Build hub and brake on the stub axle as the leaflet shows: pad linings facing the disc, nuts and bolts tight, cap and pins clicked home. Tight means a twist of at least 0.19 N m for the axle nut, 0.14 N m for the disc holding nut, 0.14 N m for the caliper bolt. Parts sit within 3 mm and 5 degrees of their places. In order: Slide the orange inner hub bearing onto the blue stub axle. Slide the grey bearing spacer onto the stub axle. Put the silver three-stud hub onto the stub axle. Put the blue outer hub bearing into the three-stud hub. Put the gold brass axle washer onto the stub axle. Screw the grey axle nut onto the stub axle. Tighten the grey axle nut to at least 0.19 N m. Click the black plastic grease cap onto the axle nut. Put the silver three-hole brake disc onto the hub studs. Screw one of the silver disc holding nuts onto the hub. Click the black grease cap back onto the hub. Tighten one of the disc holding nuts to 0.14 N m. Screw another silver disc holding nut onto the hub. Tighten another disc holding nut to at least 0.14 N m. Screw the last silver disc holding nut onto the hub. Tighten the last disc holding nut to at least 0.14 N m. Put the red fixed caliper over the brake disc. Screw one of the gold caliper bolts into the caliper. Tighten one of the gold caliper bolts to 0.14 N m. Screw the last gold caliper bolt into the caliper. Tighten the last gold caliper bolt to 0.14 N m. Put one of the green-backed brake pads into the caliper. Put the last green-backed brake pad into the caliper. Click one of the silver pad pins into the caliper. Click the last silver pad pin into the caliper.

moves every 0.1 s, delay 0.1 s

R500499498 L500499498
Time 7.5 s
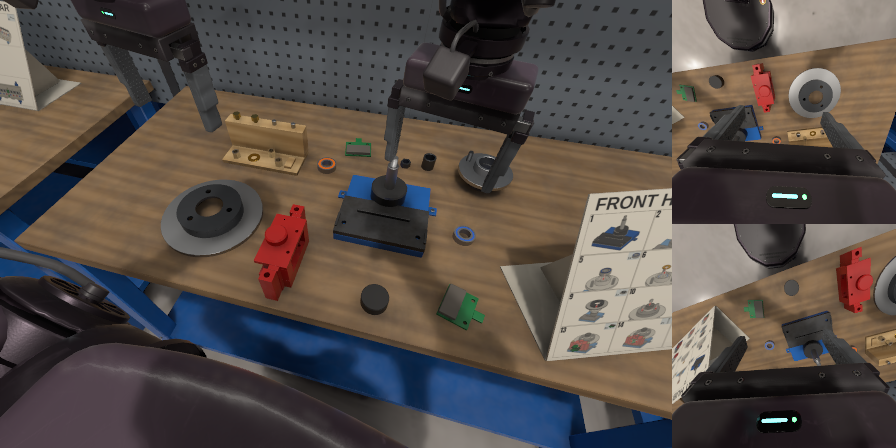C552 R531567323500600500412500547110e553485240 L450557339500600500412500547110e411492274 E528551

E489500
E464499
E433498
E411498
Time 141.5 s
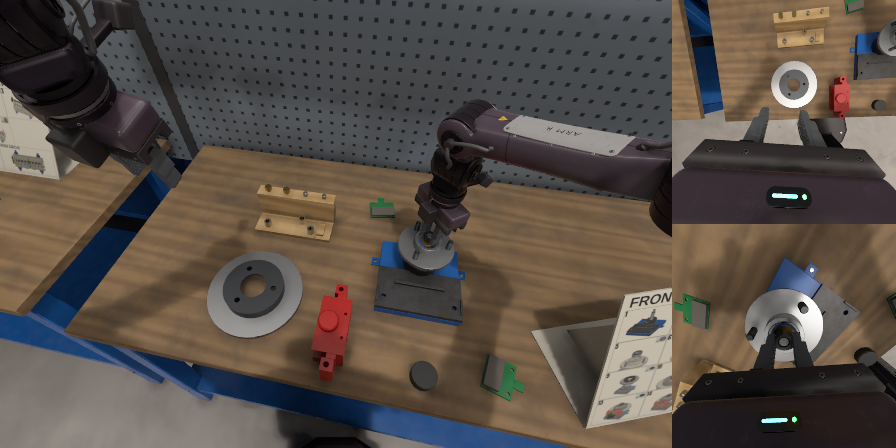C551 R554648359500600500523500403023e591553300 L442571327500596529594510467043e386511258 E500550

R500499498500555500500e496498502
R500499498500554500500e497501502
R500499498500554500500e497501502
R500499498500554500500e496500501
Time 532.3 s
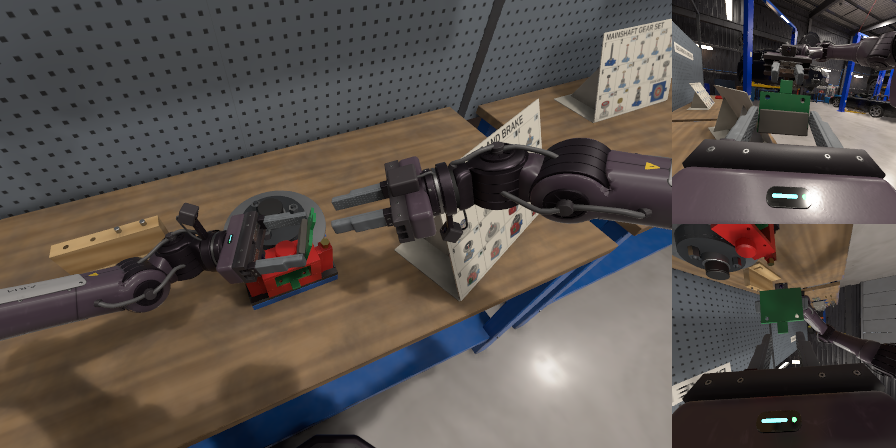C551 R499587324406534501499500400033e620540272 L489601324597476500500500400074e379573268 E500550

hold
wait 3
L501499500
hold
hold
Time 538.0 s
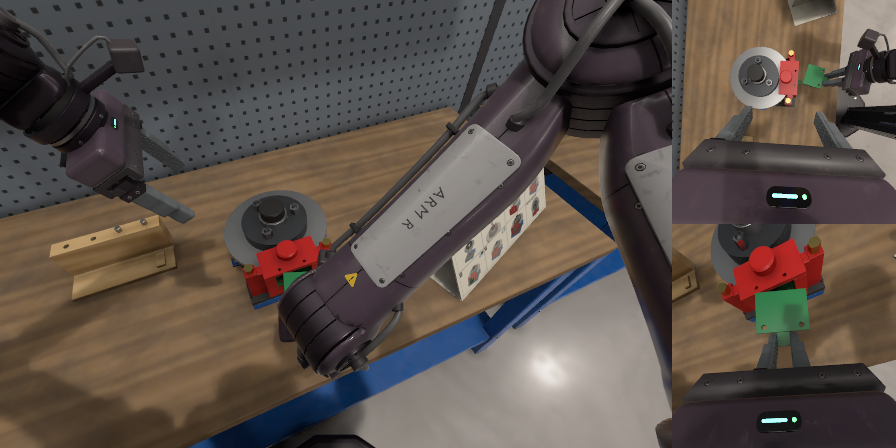C551 R486637311480580556597511520017e538525301 L447576328530592524539511409090e378530261 E500550

R499515504504497493500e493528508 L492487500501493517500e521454499
R499511505502499497500e502522508 L492488500502494515500e520460497
R500505503 L494491500502495511500e516472498
L496495499501497507500e511483500
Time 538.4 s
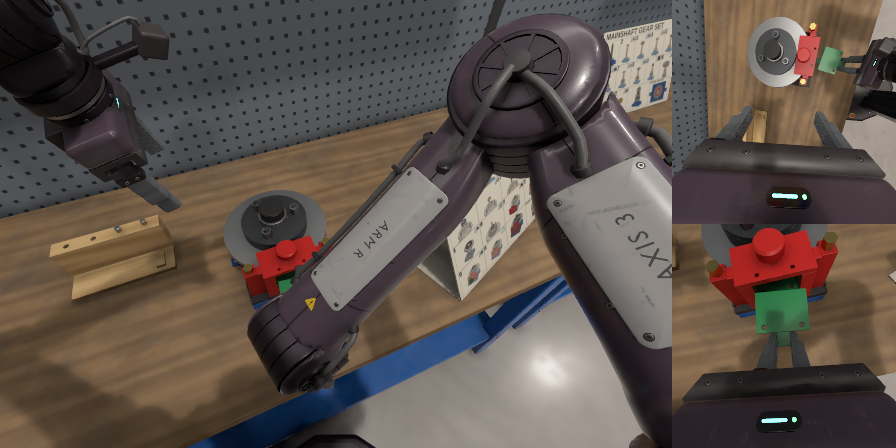C551 R485643312485580558597500525017e536534304 L442571328505596528544523413090e385513260 E500550

hold
hold
L501499499
hold
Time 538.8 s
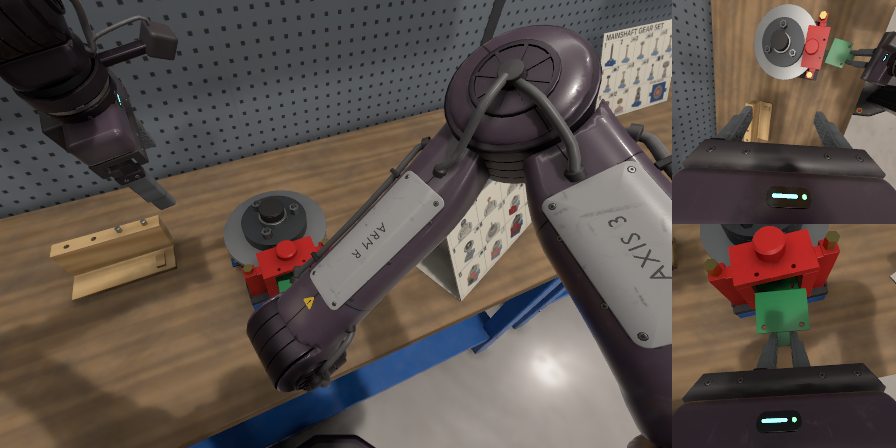C551 R485644313485580559597500525017e536534304 L442571328501596529544525414090e387511260 E500550

hold
hold
L503499498
hold
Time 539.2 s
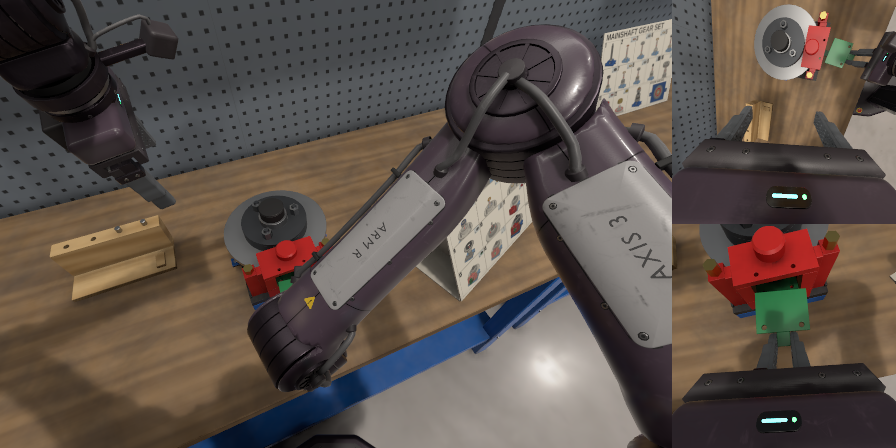C551 R485644313485580559597500525017e536534304 L442571328501596529544525414090e387511260 E500550

R502499499 L502500498
hold
hold
R500499502500499501500e509502503
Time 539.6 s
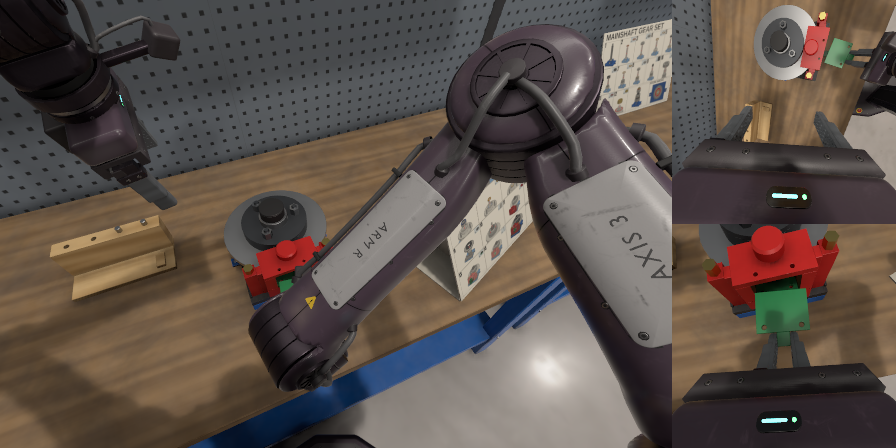C551 R485644313485580559597500525017e536534304 L442571328501596529544525414090e387511260 E500550

R499500506e514505505
R498500507500499501500e513507505
R498499505e510507504
R497498502
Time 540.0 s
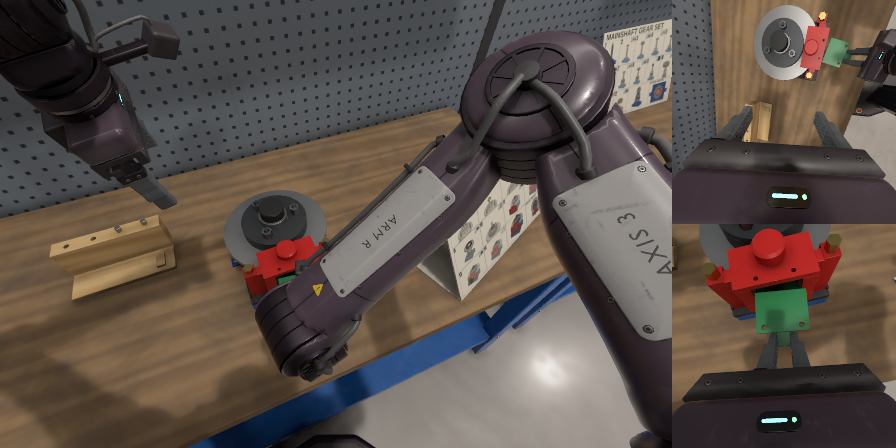C551 R484644315483580558596501526017e541537306 L442571328501596529544525414090e387511260 E500550

R496499499
R497498498
R499498499500498500500
R500498501500495501500
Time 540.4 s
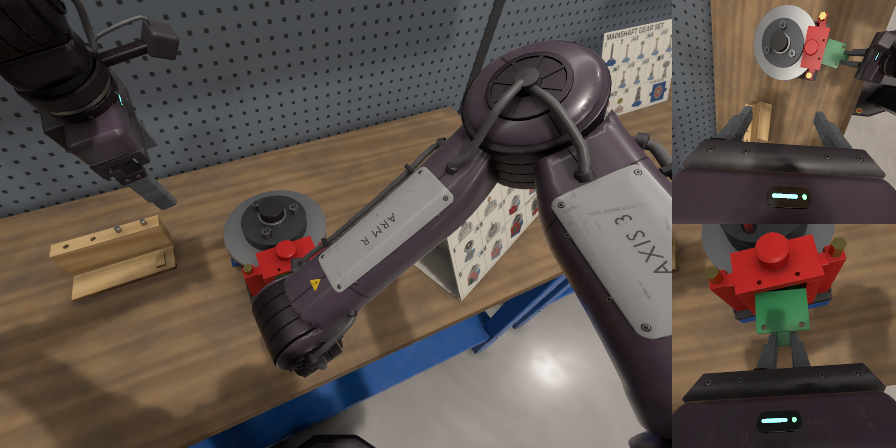C551 R483644316484580558597500526017e541537306 L442571328501596529544525414090e387511260 E500550

R501498503501493501500
R502497503501492501500
R502497503500493500500
R501496503501495500500
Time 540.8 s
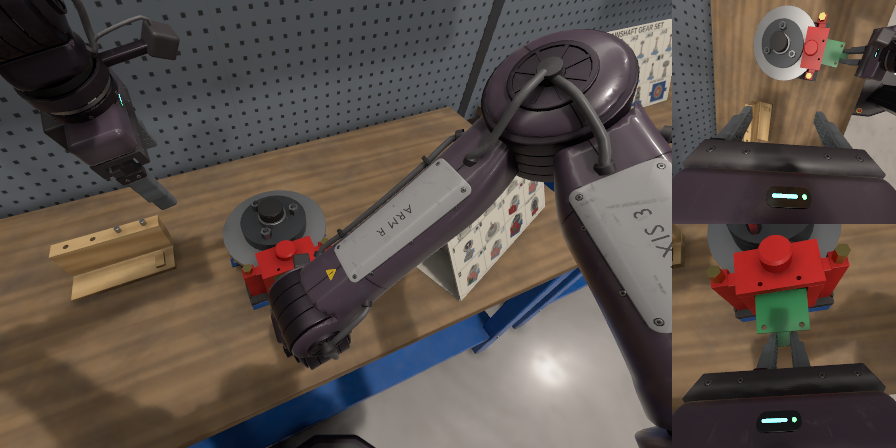C551 R483644317478580556593501536017e546534306 L442571328501596529544525414090e386511260 E500550

R501496502501497500500
R500496503
R499495505500499501500
R498496507
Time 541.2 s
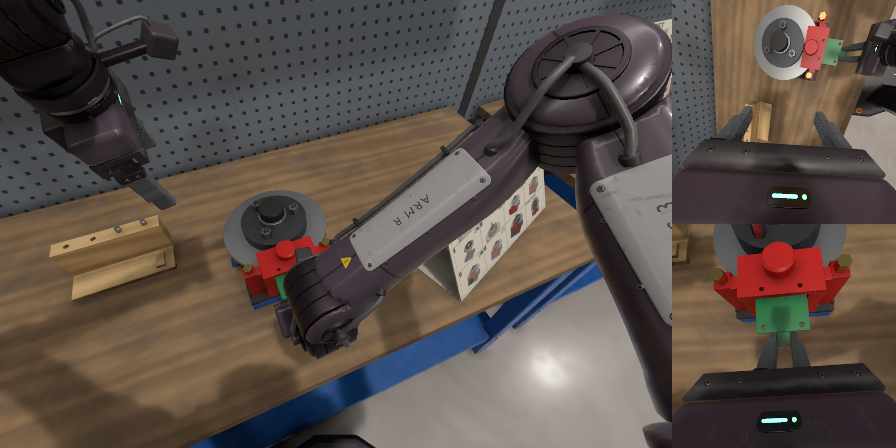C551 R484643319476580555592501539017e549533306 L442571328501596529544525414090e387511260 E500550

R498497508499500500500
R498497508499500499500
R497497508499500499500
R497498509499500500500
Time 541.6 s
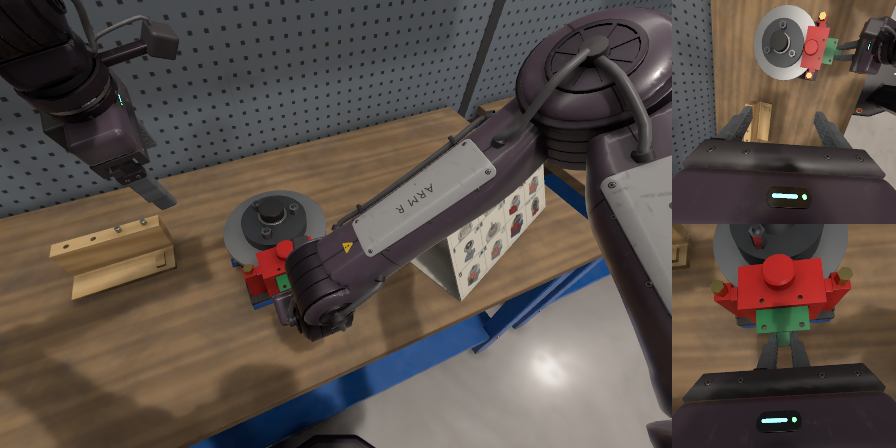C551 R482642323477582553592501540017e550532306 L442571328501596529544525414090e387511260 E500550

R497498510499500500500
R497498510
R496498509
R496499508
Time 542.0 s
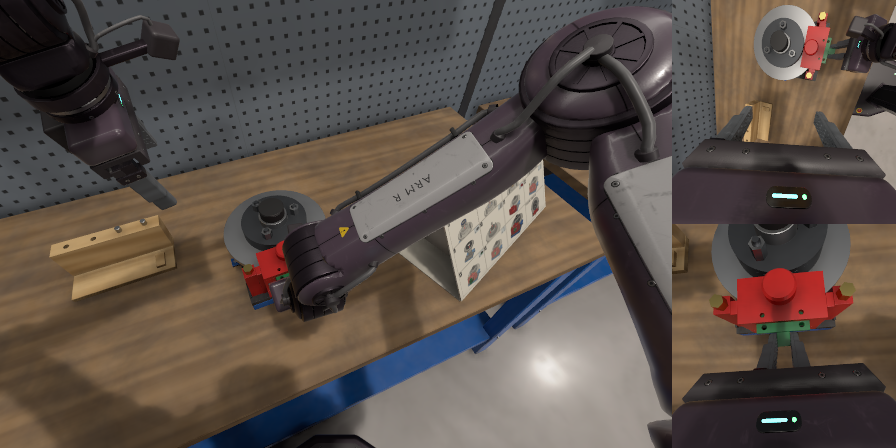C551 R480642328477583551592501540017e550533306 L442571328501596529544525414090e387511260 E500550

R497499507
R499498504
R501498501
hold
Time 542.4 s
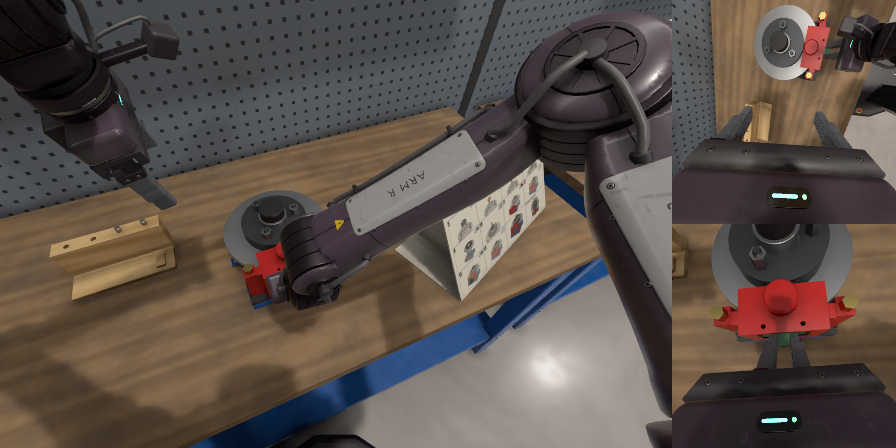C551 R479642331477583551592501539017e550533306 L442571328501596529544525414090e387511260 E500550

L501499499
R501499501500500500510
hold
hold
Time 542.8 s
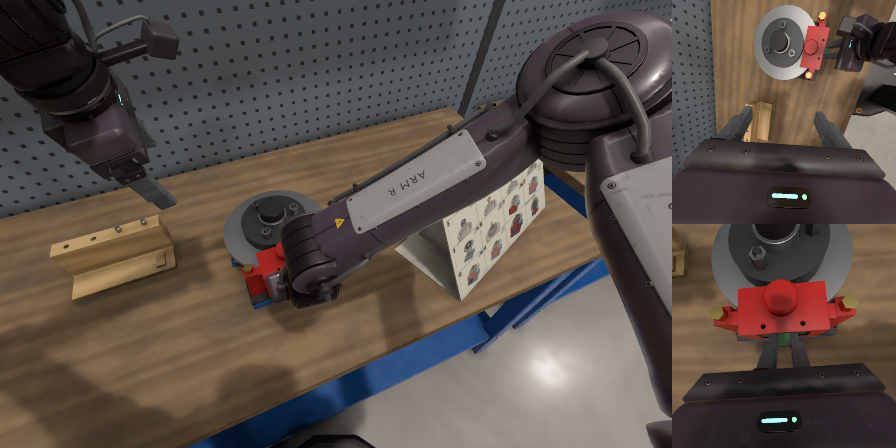C551 R479642331477583550592501540017e550533307 L442571328501596529544525414090e387511260 E500550

hold
R501499501
hold
hold
hold
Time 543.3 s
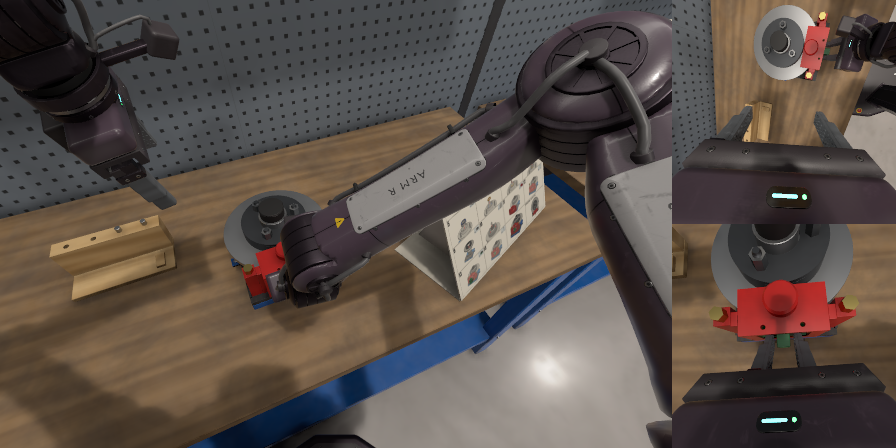C551 R479642331477583550592501540027e550533306 L442571328501596529544525414090e387511260 E500550

R504499492 L496504502500497500500e501498499
R507497485 L490511507500494499460e500499497
R508490482 L483517512499491497460e496505500
R509481484 L477523515499488496460
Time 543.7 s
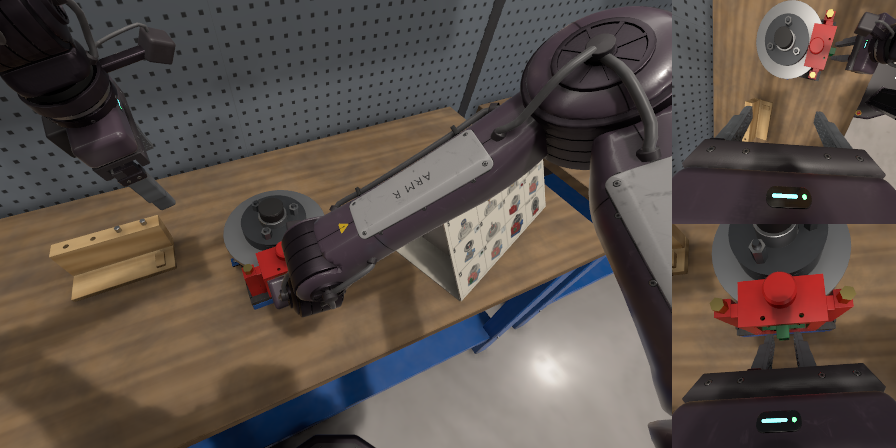C551 R481640326477583551592501540027e551531306 L437575332500596528552524418086e386512259 E500550

R513471488499502500500e513477493 L471529519498485495460
R520465492497504500500 L467533523498482495461
R532462497496507501500 L466535525498481495500
R544462501494510502500 L466536524498481495500
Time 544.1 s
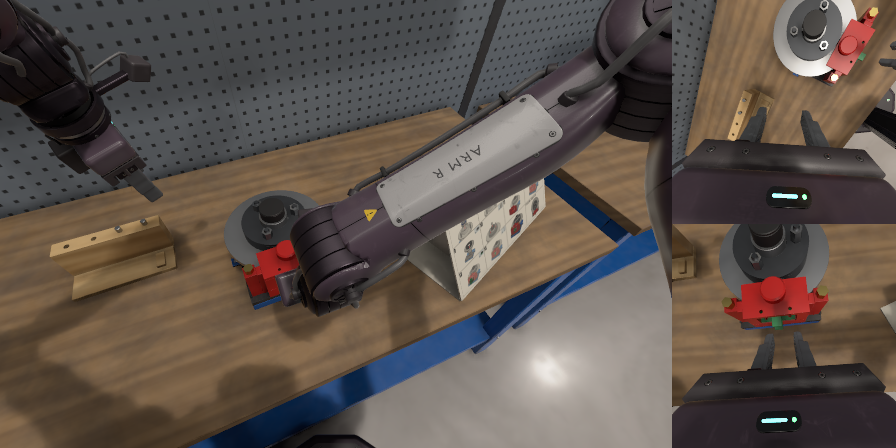C551 R490625323479585549594503534027e563521302 L423590342501597524573516433050e383519262 E500550

R549462503493511501500 L466535524498481495500
R549463502493511501500e553481473 L466535524498481496500e499519516
R548462502494511501500 L465535525499480496500e500523519
R548462502494511501500 L464535525499480496500e503522521
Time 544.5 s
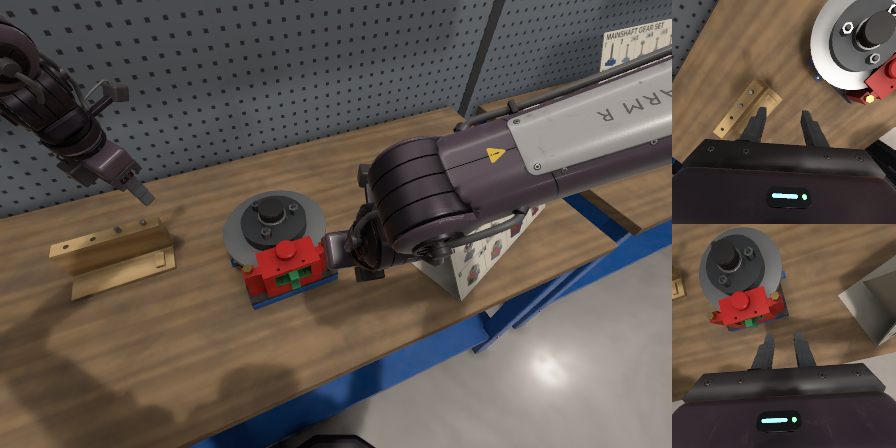C551 R511609324485589544598508518027e586512289 L407606353502598521590508457041e381528269 E500550

R548462502493512500500 L465534524498481496500e506522523
R548463502494512500500 L468533523498482496500e509521525
R548463503494512500500 L474531519499486497500e510519523
R549462503494512500500 L482528514500490498500e508520518
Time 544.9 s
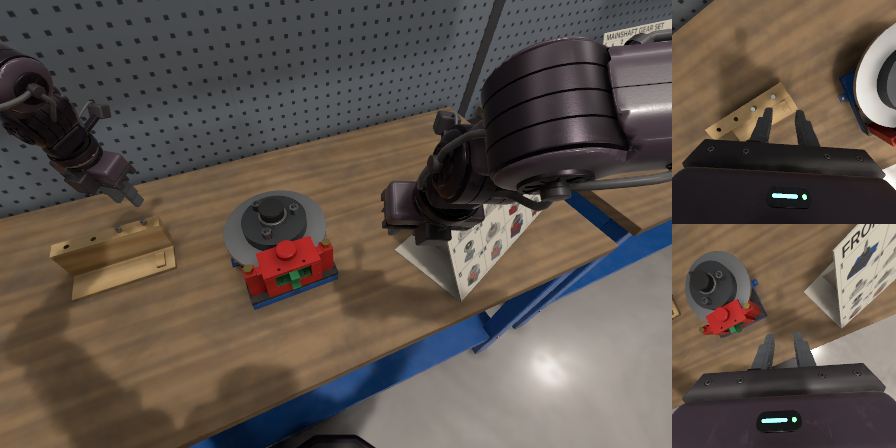C551 R531593326491592538600510499027e605511273 L392622363502598518598501482032e385537278 E500550

R549462502494512500500 L491522508500494499500
R547463501495512500500 L497515502
R542467501496511499500e508494478 L501507500501499500500
R536473501496509499500e502490481
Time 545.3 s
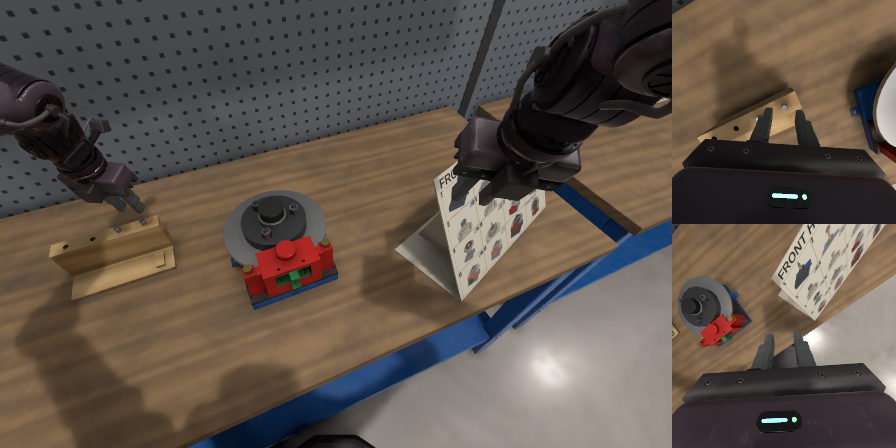C551 R550577327497595532598509482027e613511260 L389629365502598517599500488032e385541280 E500550

R526480501497507499500e500493489
R517487500498505499500
R509493500
hold
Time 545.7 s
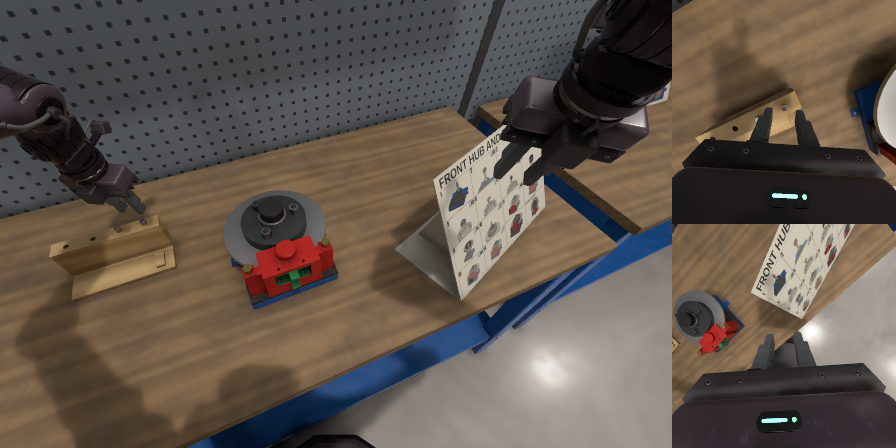C551 R558571327500596529596508474027e613510257 L389629365502598518599500488032e385541281 E500550

hold
hold
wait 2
L499498499
R500500499
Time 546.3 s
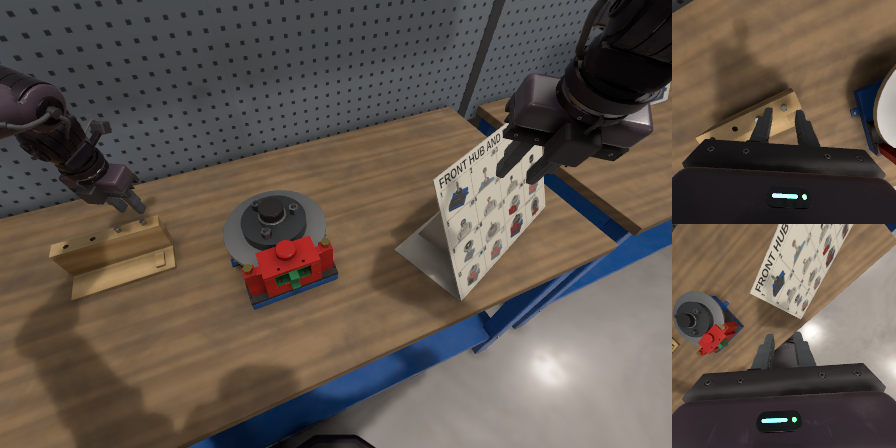C551 R559571327500596529596508474027e613509257 L389629365502598518599500488032e385541280 E500550

hold
hold
hold
L502506498
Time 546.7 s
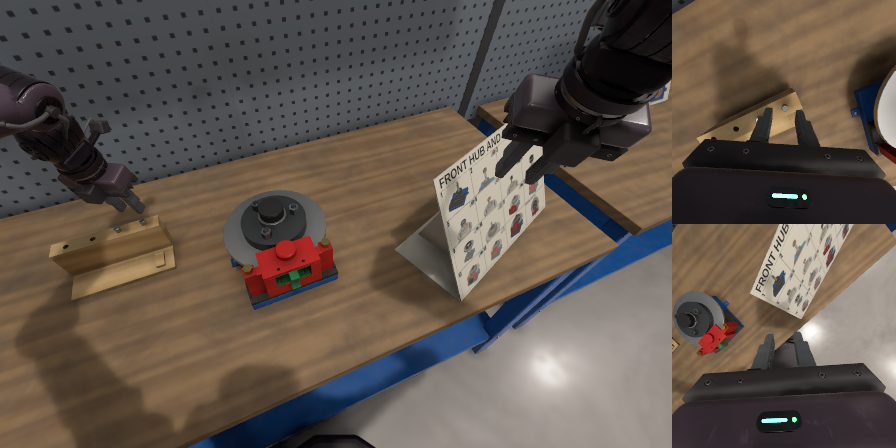C551 R558571327500596529596508474027e613509257 L389629365502598518599500488032e385541280 E500550

L502514498
L501520498
L501521499
L501517499
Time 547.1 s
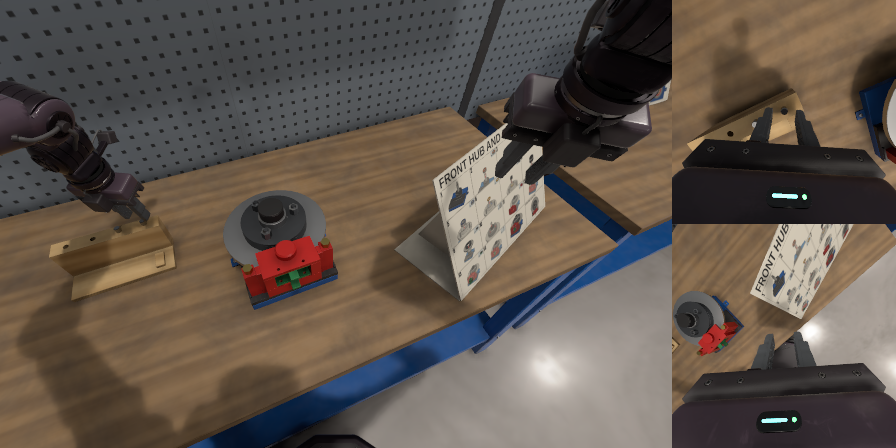C551 R558571327500596529596508474027e613509257 L390637365502598518599500488032e386545282 E500550

L501511498
L501505498
hold
hold
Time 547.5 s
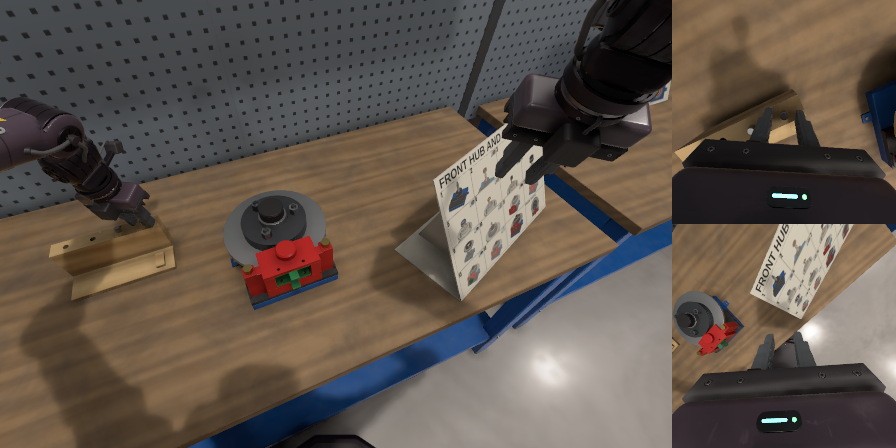C551 R558571327500596529596508474027e613509257 L390641365502598518599500488032e386546282 E500550

L500499499500500500468
hold
hold
hold
hold
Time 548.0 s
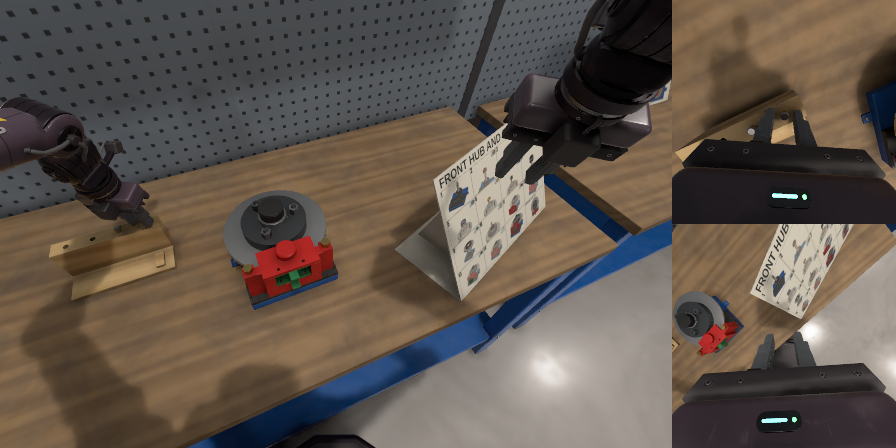C551 R558571327500596529596508474027e613509257 L389641365502598518599500488013e386546282 E500550

hold
hold
hold
L501490498
L501480498
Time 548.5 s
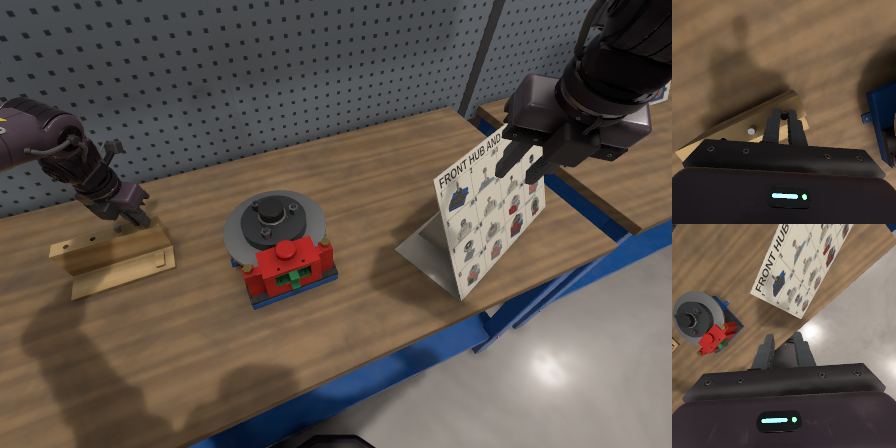C551 R558571327500596529596508474027e613509257 L390639365502598518599500488011e386545282 E500550

L501472499
L501469499
L501468499
L502468498500501501500
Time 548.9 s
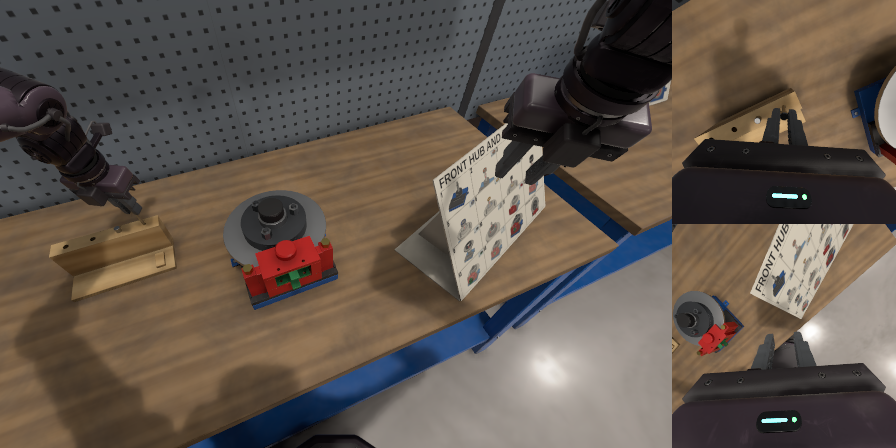C551 R558571327500596529596508474027e613509257 L389627365502598518599500488011e385541280 E500550

L510467496500505501500
L520467493499509501500
L536469488498517501500
L549472484497524501500e508482503
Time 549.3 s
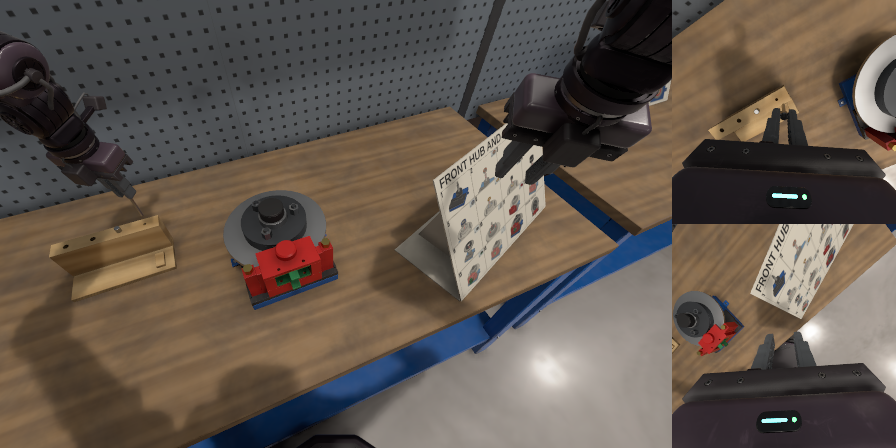C551 R558571327500596529596508474027e613509257 L398613362503599516596501473011e385535278 E500550

L556476482497527501500
L558480482498529501500
L559487481498530501500e514481507
L560492481498530500500e517481510
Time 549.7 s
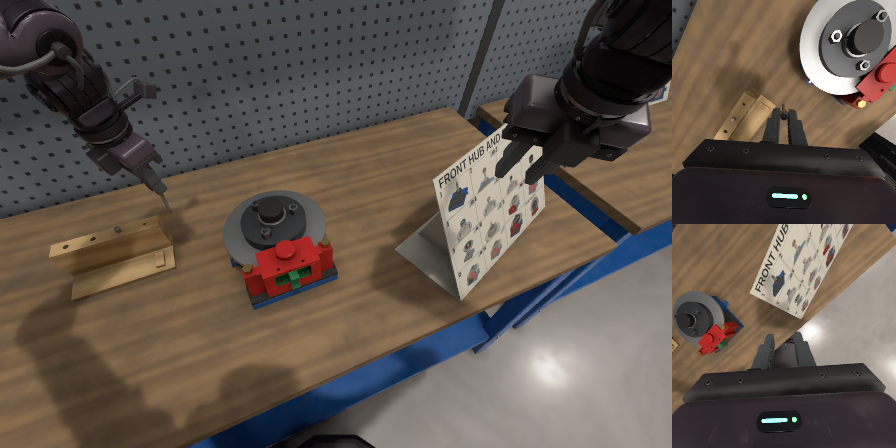C551 R558571327500596529596508474027e613509257 L423605355507599511576502435011e389527279 E500550

L560496480498530499500e517489513
L560500480499530498500e518493515
L560504481499530498500
L559508481500530498500
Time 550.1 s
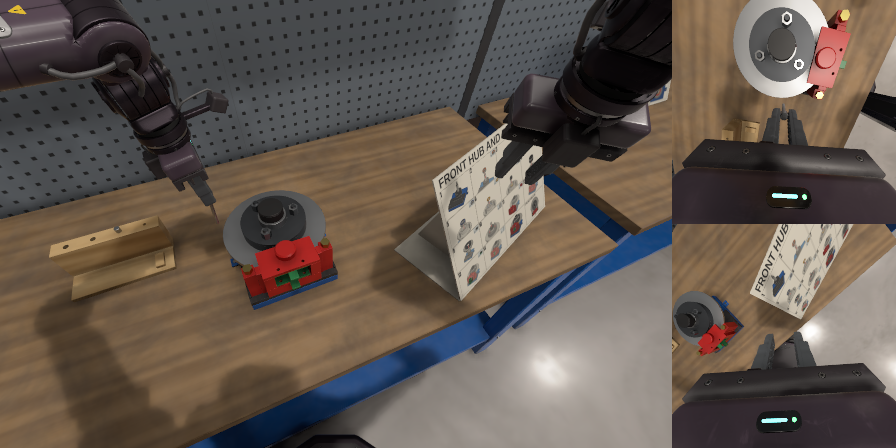C551 R558571327500596529596508474027e613509257 L449605347512599504539499408011e396523285 E500550

L558512481500529498500
L556515482500528497500
L548517484501524497500
L537518487501519497500
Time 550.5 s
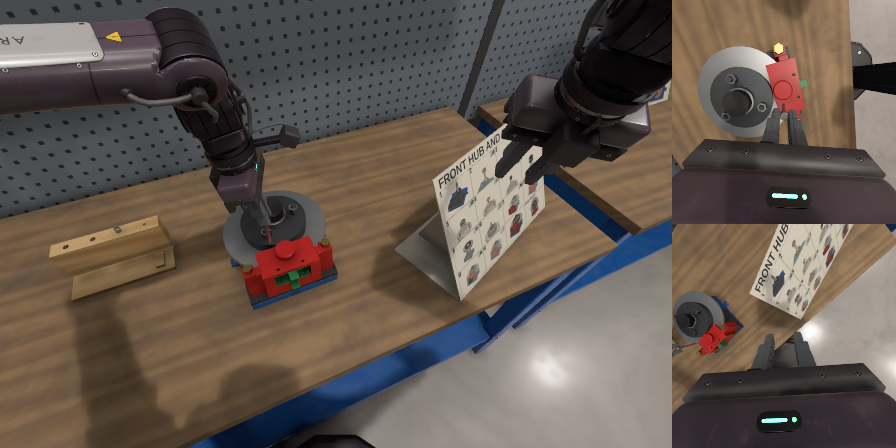C551 R558571327500596529596508474027e612509257 L473611339516599499498499400011e406524293 E500550

L522518492501511498500
L508517496500504499500
L501510498500501499500
hold
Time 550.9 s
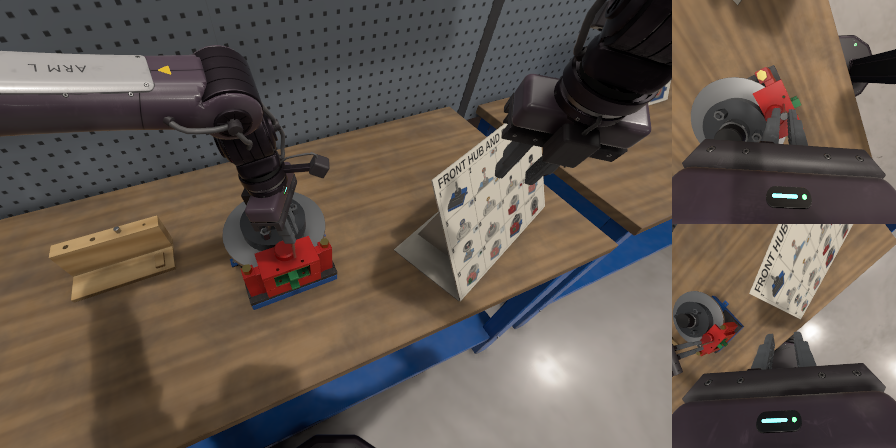C551 R558571327500596529596508474027e612509257 L480618337517598497487499401011e409527296 E500550

hold
hold
hold
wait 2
L498500500
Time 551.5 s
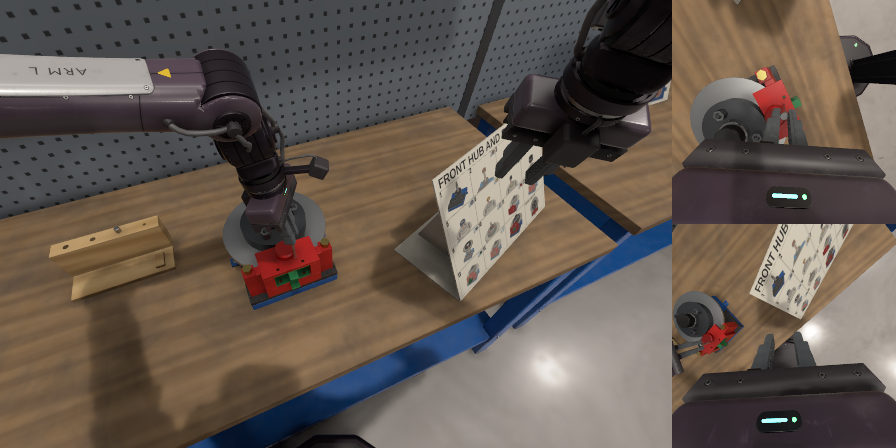C551 R558571327500596529596508474027e612509257 L479618337517598497487500401011e409527296 E500550

hold
hold
hold
L503500498
L507501497
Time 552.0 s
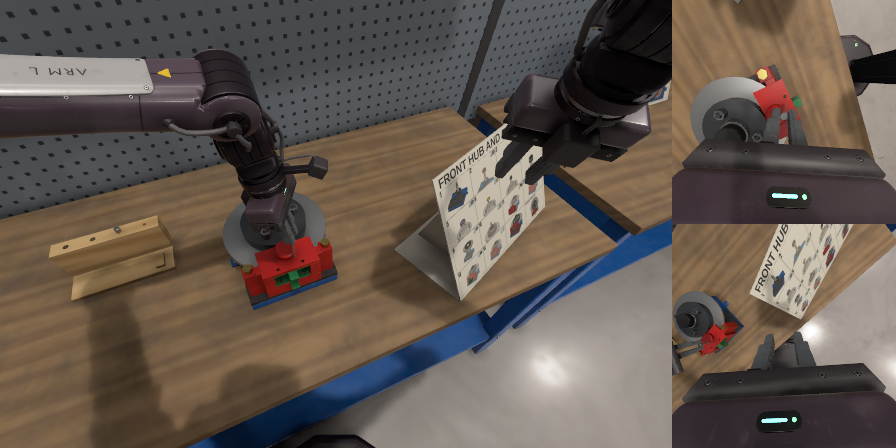C551 R558571327500596529596508474027e613509257 L479618338517598497487500401011e410527297 E500550

L509502497
L508502497
L504501497
hold
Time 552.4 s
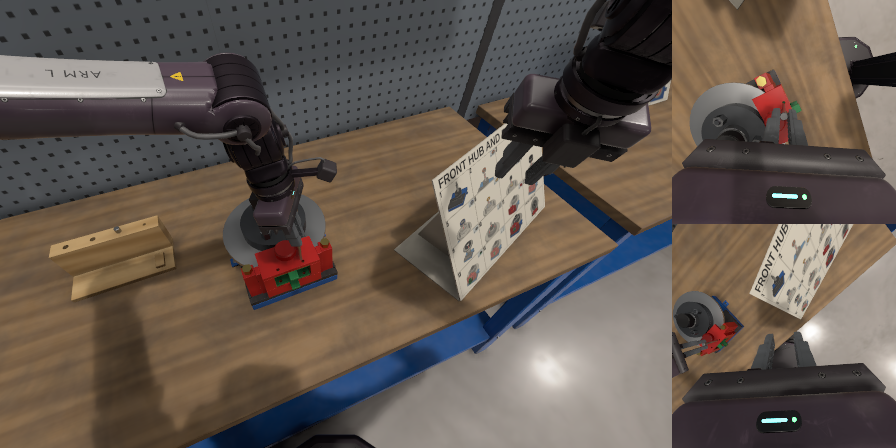C551 R558571327500596529596508474027e612509257 L483619337517598497487500401011e411528298 E500550

hold
hold
hold
hold
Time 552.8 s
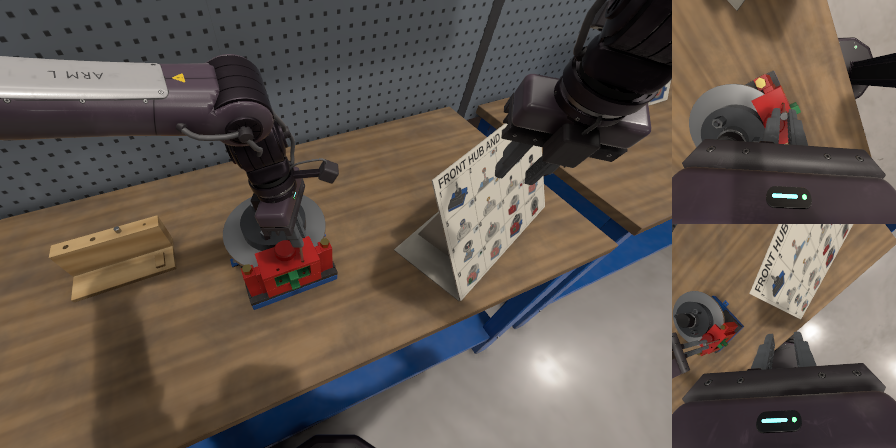C551 R558571327500596529596508474027e613509257 L483619337517598497487500401011e412528298 E500550

L500501500
L500502500500500499500
L499503499
L499503499
L499504499
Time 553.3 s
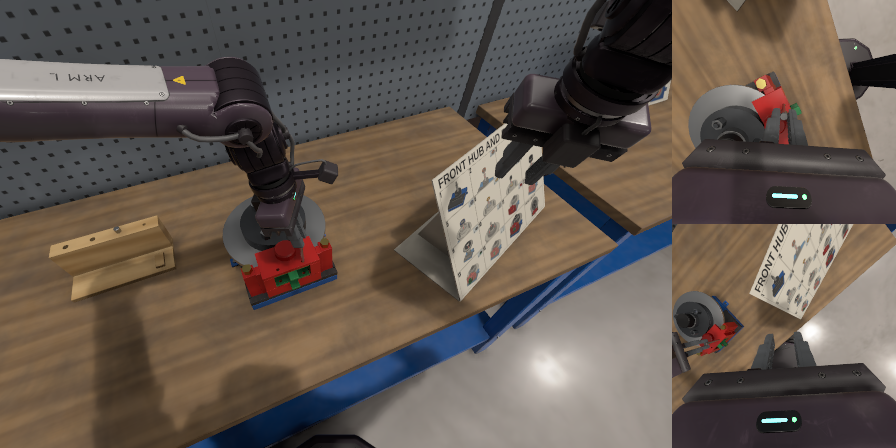C551 R558571327500596529596508474027e612509257 L483621337518598497487500401011e411529298 E500550

L499503499
hold
L500500499
hold
hold
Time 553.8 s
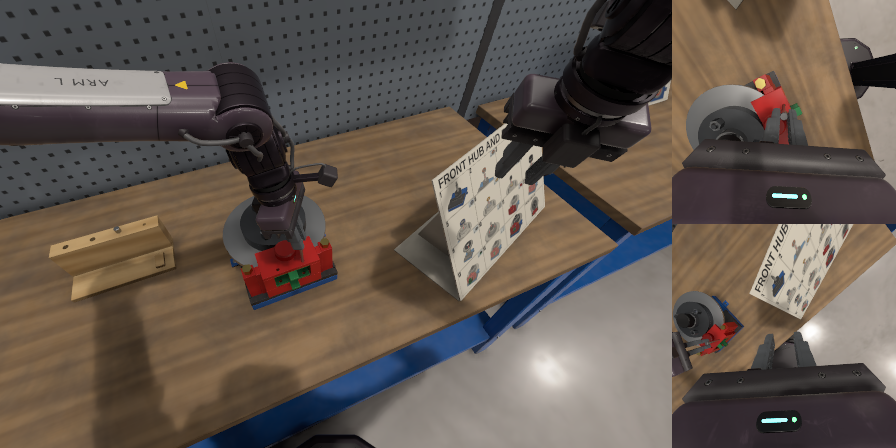C551 R558571327500596529596508474027e612509257 L483622337518598497487500401011e412529298 E500550

L499505499500500500500
L499511498
L499513498
L499512499
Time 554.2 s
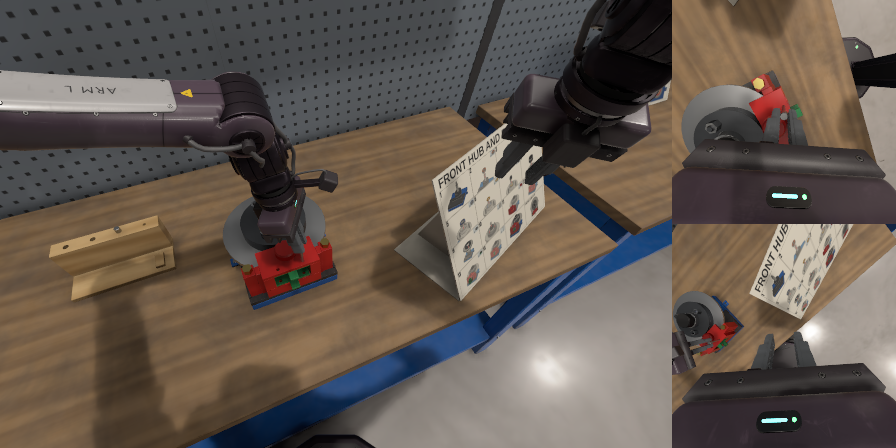C551 R558571327500596529596508474027e612509257 L483626337518598497487499401011e412531299 E500550

L498511499
L498511499
L498510499
L498511499
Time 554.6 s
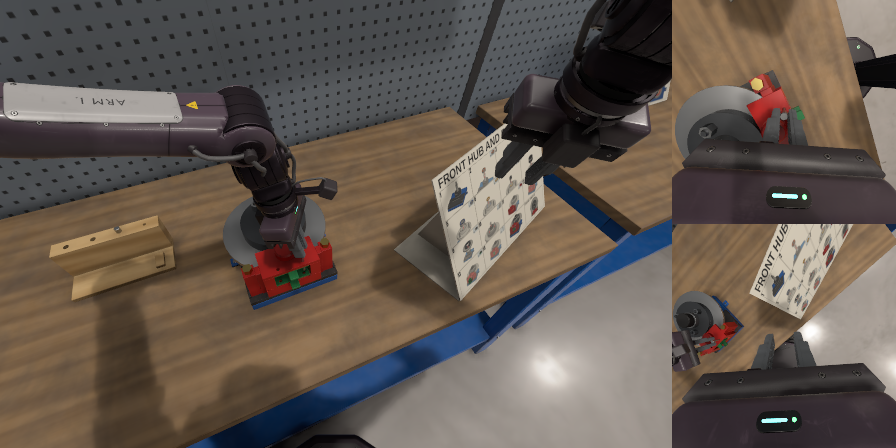C551 R558571328500596530596508474027e612510258 L483629338519598497487500401011e412533300 E500550

L498513498
L499513499
L499512499
L498511499500500501500
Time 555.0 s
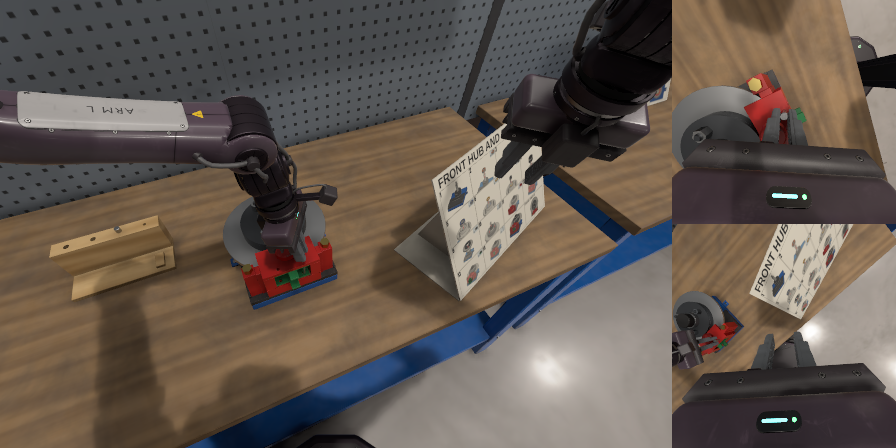C551 R558571328500596529596508474027e612509257 L483633337518598497487499401011e413535301 E500550

L498511499
L498511499
L499509499
hold
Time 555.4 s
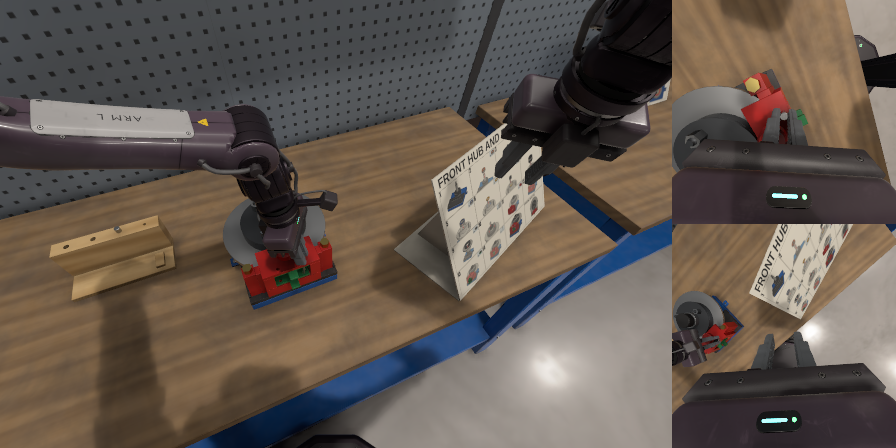C551 R558571328500596529596508474027e612509258 L483636337518598497487499401011e413537302 E500550

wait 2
L498502499
L498500499
L498499499
L499497499
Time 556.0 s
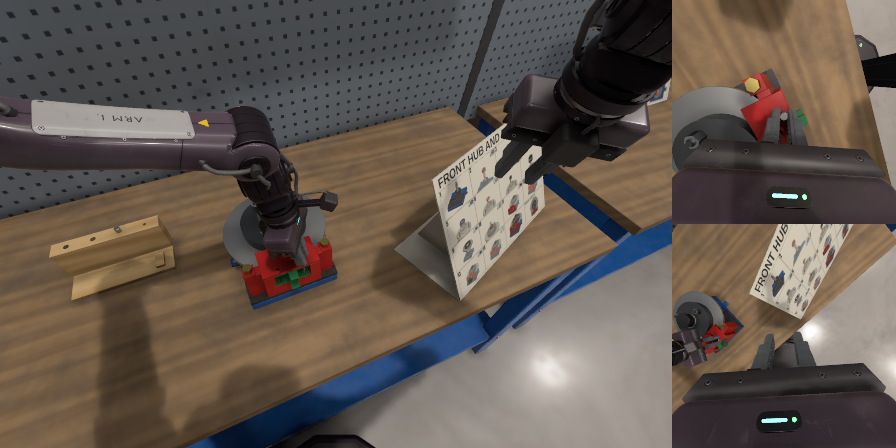C551 R558571328500596529596508474027e612509257 L483636337518598497487499401011e413537301 E500550

hold
hold
L499499498
hold
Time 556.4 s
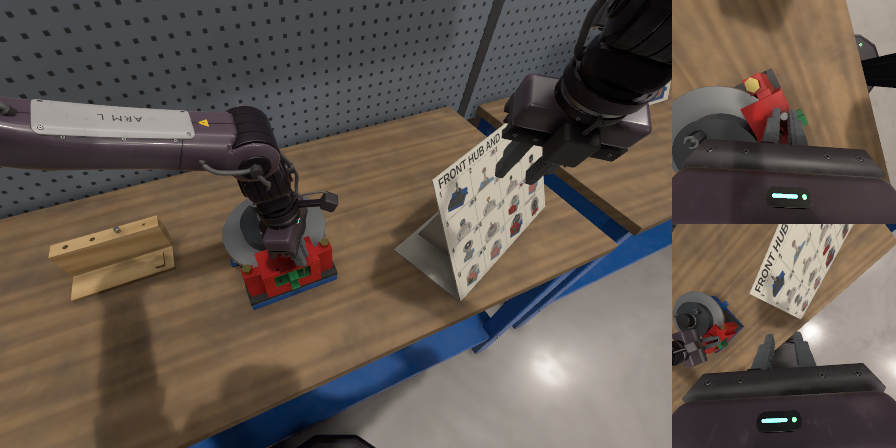C551 R558571327500596529596508474027e612509257 L483636337518598497487499401011e413536301 E500550

hold
hold
L499499499
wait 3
L499499499500500500510
L499498499
L499497499
hold
hold
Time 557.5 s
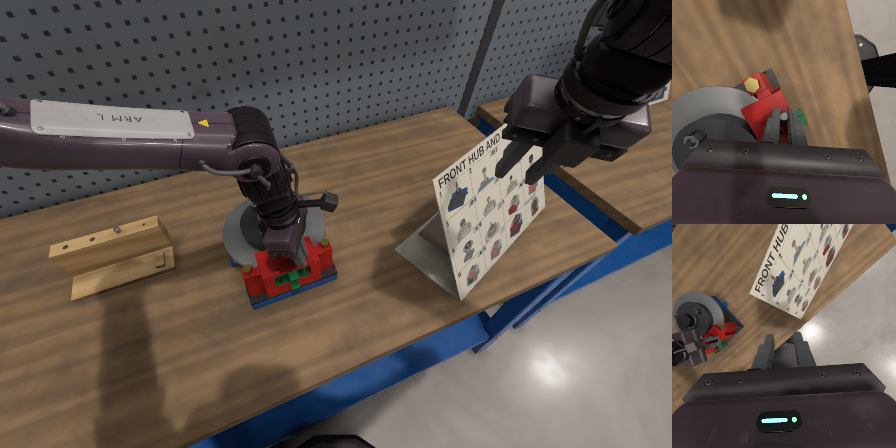C551 R558571327500596529596508474027e612509257 L483635337518598497487499401020e413536301 E500550

hold
hold
L499500499
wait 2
L499498499
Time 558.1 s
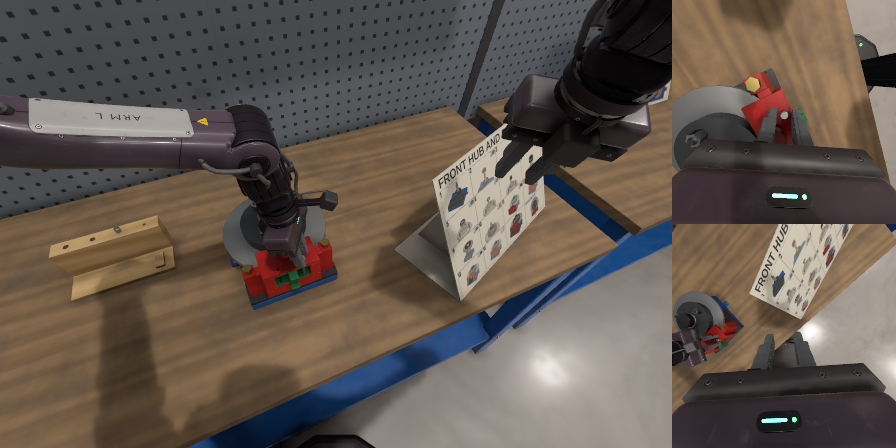C551 R558571327500596529596508474027e612509257 L483635337518598497487499401021e413536301 E500550

L499491499
L498482499500499500500
L491476500500495501500
L481475502499490501511
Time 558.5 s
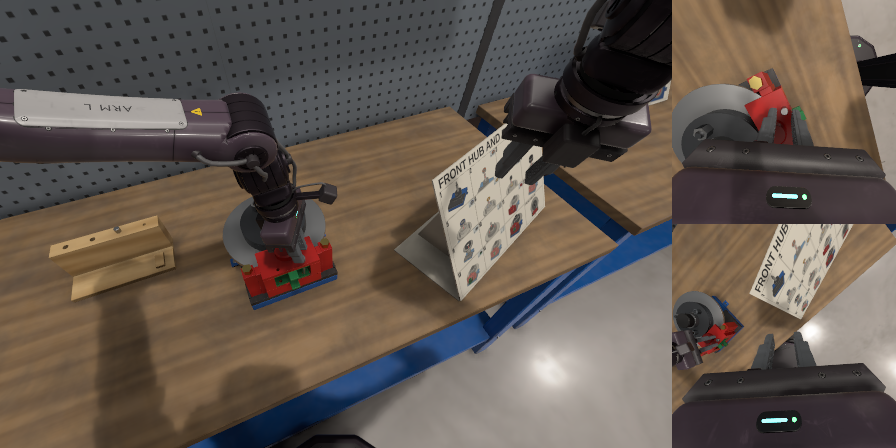C551 R558571327500596529596508474027e612509257 L481629337517599498490499400021e411533299 E500550

L463484506498480502500
L448494510498471504500
L440499512498467504500
L439500513499466504500
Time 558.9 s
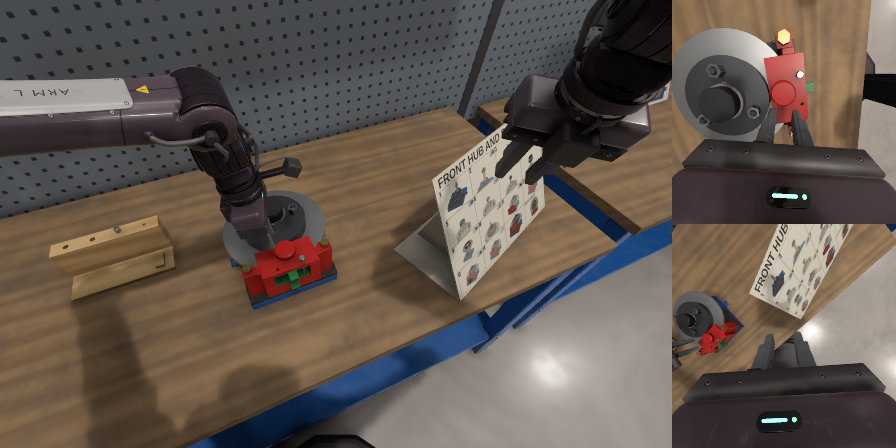C551 R558571327500596529596508474027e613509257 L461624342513599501530497405032e400533293 E500550

L439500512500466504500e478503483
L441499511500466503500e480503483
L441498512501466502500e482505484
L441499511501467502500e485506486
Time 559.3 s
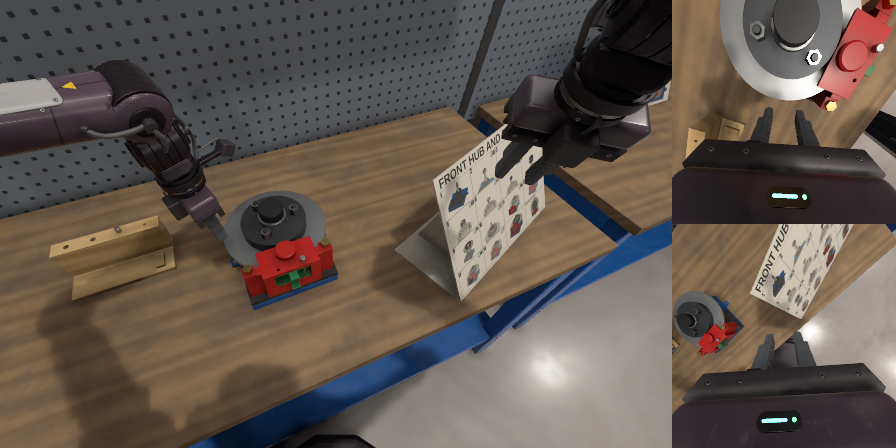C551 R558571327500596529596508474027e613510257 L435625348507600506574499433032e390535284 E500550

L440499512502466502500e487506487
L440499512502466502500e490507490
L441498512503466501500e492506492
L442499512503466501500
